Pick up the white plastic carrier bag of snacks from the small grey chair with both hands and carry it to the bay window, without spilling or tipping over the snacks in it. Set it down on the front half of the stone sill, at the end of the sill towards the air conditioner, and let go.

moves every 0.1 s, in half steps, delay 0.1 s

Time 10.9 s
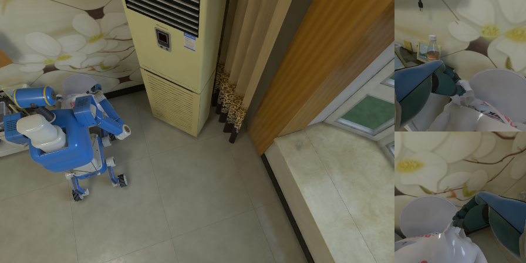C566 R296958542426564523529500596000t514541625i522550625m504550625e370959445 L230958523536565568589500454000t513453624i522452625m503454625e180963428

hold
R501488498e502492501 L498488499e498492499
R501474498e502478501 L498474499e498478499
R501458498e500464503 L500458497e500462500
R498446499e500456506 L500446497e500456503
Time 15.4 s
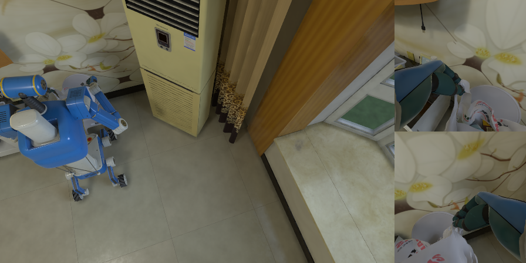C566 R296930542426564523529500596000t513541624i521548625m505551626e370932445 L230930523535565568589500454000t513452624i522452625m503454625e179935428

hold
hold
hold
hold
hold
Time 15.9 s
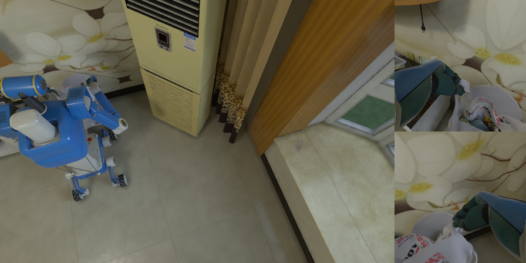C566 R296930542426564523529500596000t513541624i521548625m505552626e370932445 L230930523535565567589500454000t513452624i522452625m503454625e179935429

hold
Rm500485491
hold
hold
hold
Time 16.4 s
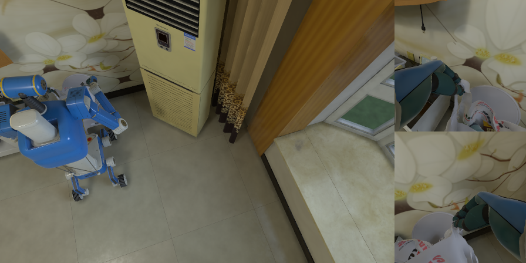C566 R296930542426564523529500596000t512541624i521548625m505552626e370932445 L230930523536565567589500454000t513452624i522452625m503454625e179935429

hold
hold
hold
hold
hold
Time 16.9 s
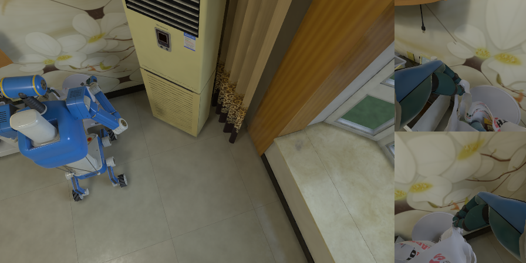C566 R296931542426564523529500596000t512541624i521548625m505552626e370932445 L230931523535565567589500454000t513452624i522452625m503454625e179935428

hold
hold
hold
hold
hold
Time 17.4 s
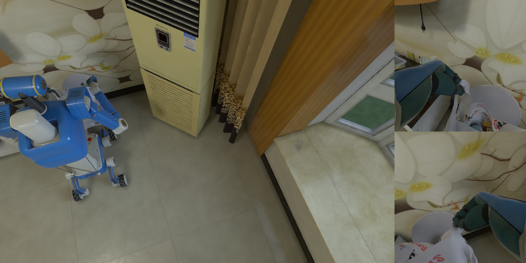C566 R296931542426564523529500596000t512541624i521547625m505552626e370932445 L230931523535565567589500454000t513452624i522452625m503454625e179935428

hold
hold
hold
hold
hold
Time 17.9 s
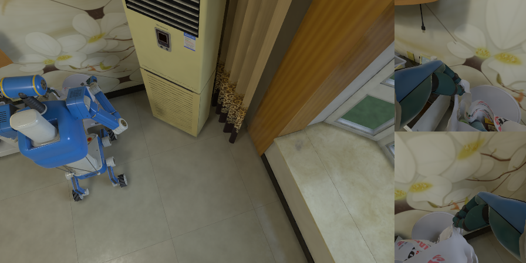C566 R296930542426564523529500596000t511541624i521547625m505552626e370932445 L230930523536565568589500454000t513452624i522453625m503454625e179935429

hold
hold
hold
hold
R501494496 L500494497
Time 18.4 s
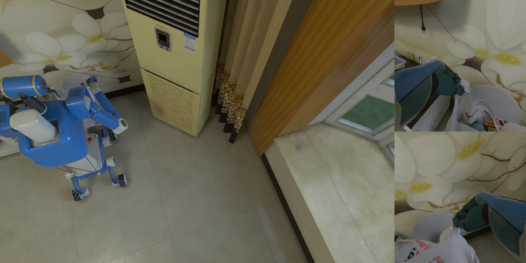C566 R296930542426564523529500596000t510542624i521547624m505553626e370932445 L230930523536565567589500454000t513452624i522453625m503454625e179935428

R500486497e502490501 L500486497e500490500
R503478497e502480501 L498478496e498480499
R501468498e499472502 L500468497e500470497
R501460496e499464502 L498460496e498464499
R500454497e500460503 L500454497e500458500
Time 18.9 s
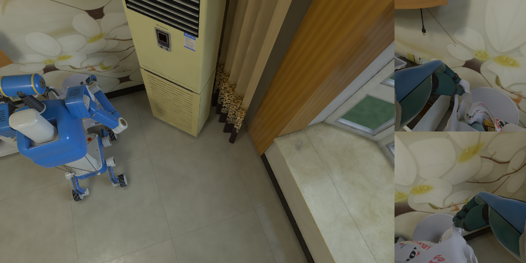C566 R296926542426564523529500596000t510542624i521546624m505553626e370927445 L230926523535565567589500454000t513452624i522453625m503454625e179930428

R500444497e502456507 L500444497e500456503
R500442497e501456508 L500442497e502456504
R501440498e501454508 L500440497e502454504
R503446497t511539478e502454504 L500446494e499454502
R500448497e500456503 L500448497e500456500
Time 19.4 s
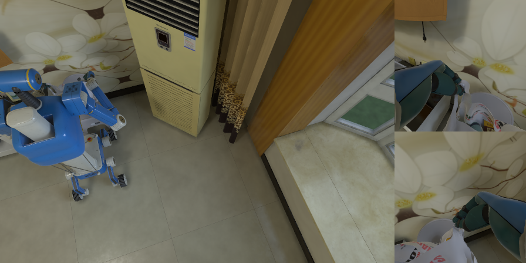C566 R296913543426564523529500596000t509542623i521545624m505553626e370916446 L230913523536565568589500454000t513452624i522452625m503454625e180919429

R501452496e499456502 L500452497e498454499
R500452497e499456502 L500454497e498454499
R500450497i497479487e500454503 L498450496e498454499
R500452497e500454503 L498452496e500454497
R500448497m500481490e500454503 L500446497e500454500
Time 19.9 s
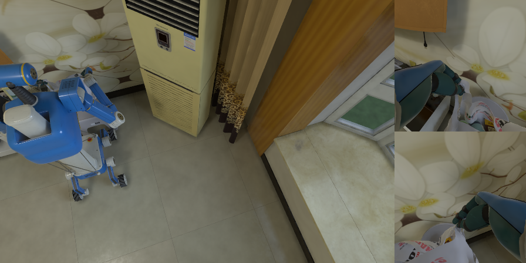C566 R296901543426564523529500596000t505544622i520541622m505555627e370905446 L230901523536565568589500454000t513452624i522452625m503454625e180908429

R501452496e502454501 L501452496e498454499
R500448497e500454503 L500448497e498454499
R501450496e500454503 L498452496e498454499
R500448497i499492494e500456503 L497448497e500454500
R503452497i499493495m501477488e502454501 L498450496e498454499
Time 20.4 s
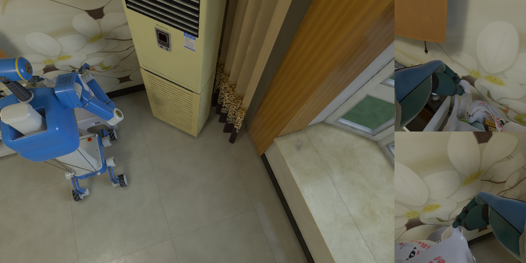C566 R295891542426564523529500596000t505549621i519531616m505559629e370896446 L230891523535565568589500454000t513452624i522453625m503454625e180899429

R501450498e500454503 L500450497e500454500
R501448496t514531481e499454502 L501448496e500452500
R501448496t514530482e499454502 L501450496e500454500
R501450496e502454501 L498448496e498454499
R501452496e500456503 L498452496e497454500
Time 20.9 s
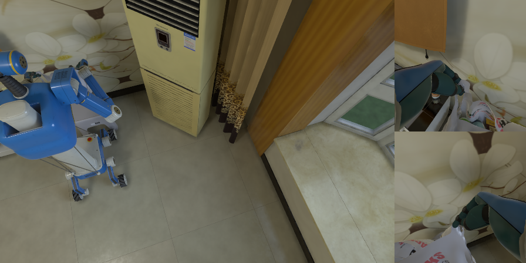C566 R296880542426564523529500596000t506551620i519531617m502559629e370884446 L230880523536565568589500454000t512452624i522453625m503454625e180888429

R500448497e499456504 L500448497e499454502
R500448497e499454504 L500448494i495526485e500454500
R500450497e500454503 L500450497t508463478e498454499
R501448496e500454503 L498448496e498454499
R501452496e500456503 L498452496e498454499
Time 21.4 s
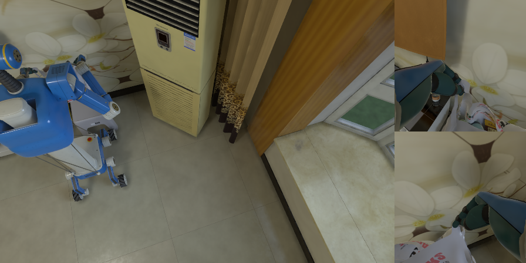C566 R296869542426564522529500596000t506551620i519531617m502559629e370873446 L230869523536565567589500454000t512452624i522452625m503454625e180876429

R500448497e500456503 L498448496e498454499
R501452496e502454501 L500454494e498454499
R500450497e499456502 L500450497e500454500
R501452496e500454500 L500452494e498454499
R500458497e500456497 L500458497e498454496
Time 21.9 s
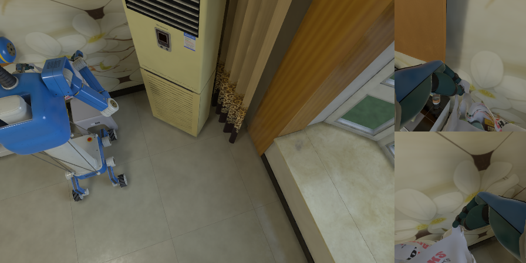C566 R295857543426564522529500596000t506552620i519531617m502559630e370860446 L230857523535565567589500454000t513452624i522452625m503454625e180863429

R503462497e501456496 L500462494e498456493
R501476496e498468496 L500474494e498468493
R501480496e500484500 L498478496e498482499
R501492496 Le499494502
hold
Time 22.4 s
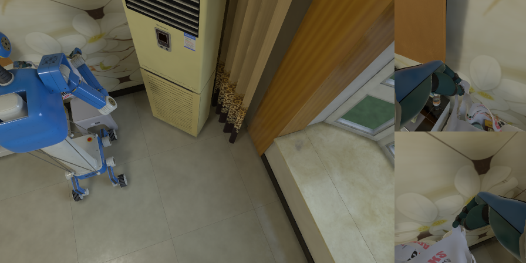C566 R296852542426564523529500596000t506552620i519531617m502559630e370853445 L230852523535565568589500454000t513452624i522452625m503454625e179857428

hold
hold
hold
hold
hold
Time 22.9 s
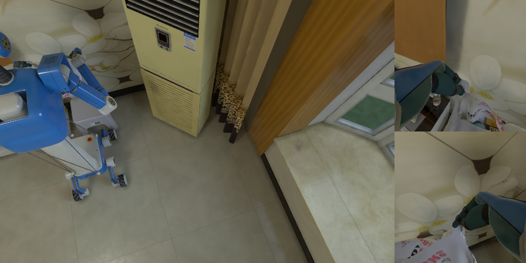C566 R296852543426564523529500596000t506552620i519531617m502559630e370853445 L230852523535565568589500454000t513452624i522452625m503454625e179857428

hold
hold
hold
hold
hold
